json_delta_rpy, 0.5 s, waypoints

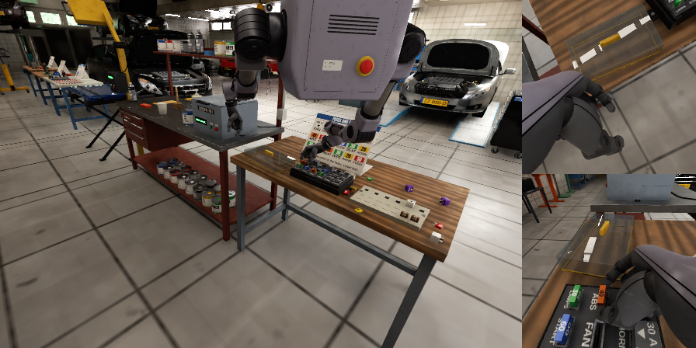R 499 -145 67, -30 49 -82, 89 46 -5, 15, tips 13 26 124, 22 67 126, 5 45 63, -12 43 55, -28 40 51. L 598 259 217, -46 34 -82, -51 65 56, 24, tips 15 -20 124, 23 -73 125, 5 -44 74, -11 -40 66, -27 -38 59. Base. Camera -719 311 631, 88 -15 -46, -15 -99 4

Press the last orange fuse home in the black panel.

{"right": {"position": {"x": -0.5, "y": 0.0, "z": 20.5}, "rotation": {"roll": -0.1, "pitch": 0.3, "yaw": 0.0}, "grip": 0.21, "thumb": {"thumb_x": 0.7, "thumb_y": -4.3, "thumb_z": 0.0}, "index": {"index_x": 0.0, "index_y": 3.2, "index_z": -0.2}, "middle": {"middle_x": 0.0, "middle_y": -2.0, "middle_z": 6.0}, "ring": {"ring_x": 0.0, "ring_y": -1.0, "ring_z": 5.0}, "little": {"little_x": 0.0, "little_y": -1.0, "little_z": 4.0}}, "left": {"position": {"x": 0.0, "y": -0.1, "z": 0.1}, "thumb": {"thumb_x": -0.1, "thumb_y": 0.2, "thumb_z": 0.0}, "index": {"index_x": 0.2, "index_y": -0.7, "index_z": 0.4}, "middle": {"middle_x": 0.0, "middle_y": 0.3, "middle_z": 0.4}, "ring": {"ring_x": 0.1, "ring_y": 0.2, "ring_z": -0.1}, "little": {"little_x": 0.3, "little_y": 0.0, "little_z": 0.3}}, "base": {"forward": -0.1, "left": -0.1, "turn_left": 0.0}}
